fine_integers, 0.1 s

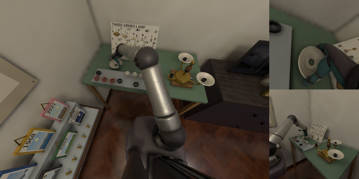R 619 438 801, 0 -1 -100, 56 83 -1, 96, tips 17 -22 118, 21 112 120, 4 104 125, -13 104 121, -28 102 104. Base. Camera 8 165 1427, 49 7 -87, 14 -99 0
61894,43815,80143,-9256,-30003,109,9600,1675,-2197,11788,2115,11232,12037,355,10384,12528,-1275,10422,12129,-2776,10176,10364,0,0,0

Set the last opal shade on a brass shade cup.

61810,43787,80614,-9256,-30011,70,9600,1390,-1372,12058,2084,10458,12308,453,9711,12628,-1245,10016,12222,-2768,10195,10354,-12,-8,-2
